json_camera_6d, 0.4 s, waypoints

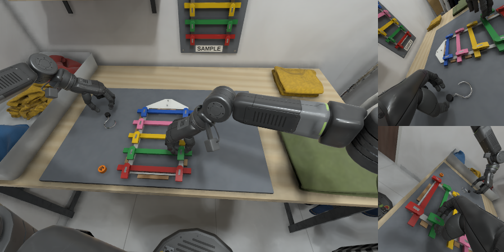R -26 78 549, 3 63 78, -100 -3 6, 15, tips 16 31 124, 24 62 125, 6 61 125, -10 42 56, -22 42 51. L -342 -75 675, 3 63 78, -90 35 -25, 33, tips 15 -23 125, 24 -71 125, 6 -71 125, -10 -40 66, -21 -39 60. Base. Head 18 47. Camera 531, -2 -63 -78
{"right": {"position": [-0.026, 0.078, 0.549], "rotation": [-0.064, 0.778, -0.625, -0.998, -0.033, 0.061], "gripper": 0.015, "thumb": [0.016, 0.031, 0.124], "index": [0.024, 0.062, 0.125], "middle": [0.006, 0.061, 0.125], "ring": [-0.010, 0.042, 0.056], "little": [-0.022, 0.042, 0.051]}, "left": {"position": [-0.342, -0.075, 0.675], "rotation": [0.427, 0.696, -0.577, -0.904, 0.347, -0.251], "gripper": 0.033, "thumb": [0.015, -0.023, 0.125], "index": [0.024, -0.071, 0.125], "middle": [0.006, -0.071, 0.125], "ring": [-0.010, -0.040, 0.066], "little": [-0.021, -0.039, 0.060]}, "base": [0.000, 0.000, 0.000], "head": [0.310, 0.813]}

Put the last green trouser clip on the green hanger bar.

{"right": {"position": [-0.025, 0.079, 0.551], "rotation": [-0.053, 0.775, -0.630, -0.998, -0.067, 0.001], "gripper": 0.000, "thumb": [0.017, 0.047, 0.119], "index": [0.022, 0.053, 0.122], "middle": [0.006, 0.052, 0.121], "ring": [-0.010, 0.042, 0.056], "little": [-0.021, 0.042, 0.051]}, "left": {"position": [-0.342, -0.075, 0.675], "rotation": [0.427, 0.696, -0.577, -0.904, 0.347, -0.251], "gripper": 0.033, "thumb": [0.015, -0.023, 0.125], "index": [0.024, -0.071, 0.125], "middle": [0.006, -0.071, 0.125], "ring": [-0.010, -0.040, 0.066], "little": [-0.021, -0.039, 0.060]}, "base": [0.000, 0.000, 0.000], "head": [0.308, 0.813]}
